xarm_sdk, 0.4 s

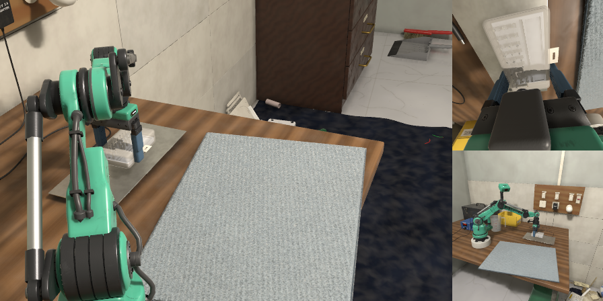R 384 234 61, 0 -1 -100, 3 -100 1, 63. Camera -345 -315 619, 77 36 -54, 40 -92 -4
arm.set_servo_cartesian([383.6, 233.5, 61.1, 179.6, 0.1, 1.6])
arm.set_gripper_position(710)

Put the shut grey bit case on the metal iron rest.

arm.set_servo_cartesian([388.5, 264.7, 40.5, 179.9, -0.2, 0.5])
arm.set_gripper_position(621)
